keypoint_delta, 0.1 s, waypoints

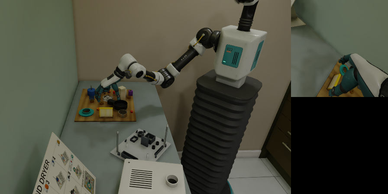R -151 596 1040, 1 100 1, -97 1 -25, 91, tips 15 -7 124, 23 97 126, 6 100 125, -10 40 66, -21 39 60. Base. Camera 761, 4 48 88, 100 -8 0

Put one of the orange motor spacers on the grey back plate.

R479526534483500482516499517t500512500i501489500m500488500r500500500l500500500 B500500500
